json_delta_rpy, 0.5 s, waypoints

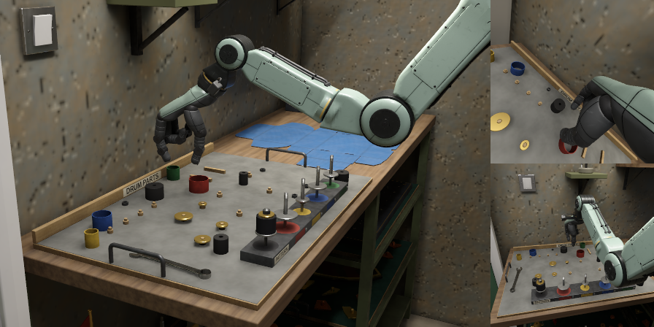R 714 209 111, -2 -1 -100, 94 34 -2, 31, tips 20 22 149, 20 90 150, 8 52 89, -13 48 80. Base. Camera -164 1154 514, 57 -76 -31, -80 -60 1

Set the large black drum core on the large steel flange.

{"arm": {"position": {"x": 43.9, "y": 40.2, "z": -29.2}, "rotation": {"roll": 0.4, "pitch": -0.8, "yaw": 10.1}, "grip": 0.26, "thumb": {"thumb_x": 0.1, "thumb_y": 0.4, "thumb_z": -0.1}, "index": {"index_x": -0.6, "index_y": -0.1, "index_z": -0.2}, "middle": {"middle_x": -0.1, "middle_y": 0.2, "middle_z": -0.4}, "ring": {"ring_x": 0.0, "ring_y": 0.4, "ring_z": -0.4}}, "base": {"forward": 0.1, "left": 0.0, "turn_left": 0.0}}
